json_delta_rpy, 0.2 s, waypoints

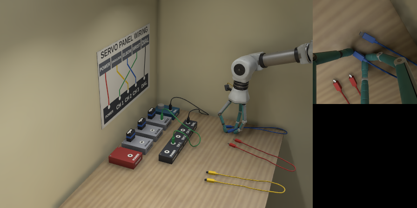R 424 -673 772, 2 0 -100, -98 -20 -2, 20, tips 0 -35 198, 6 3 200, -6 3 200. Base. Camera 459 718 1587, 19 -87 -46, -98 -22 1

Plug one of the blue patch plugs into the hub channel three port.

{"arm": {"position": {"x": 1.2, "y": 13.9, "z": 2.3}, "rotation": {"roll": -0.1, "pitch": -0.4, "yaw": -11.0}, "thumb": {"thumb_x": 0.0, "thumb_y": -1.5, "thumb_z": 0.5}, "index": {"index_x": -2.0, "index_y": -1.0, "index_z": -1.0}, "middle": {"middle_x": 0.4, "middle_y": -0.6, "middle_z": -0.1}}, "base": {"forward": 0.1, "left": 0.1, "turn_left": 0.0}}
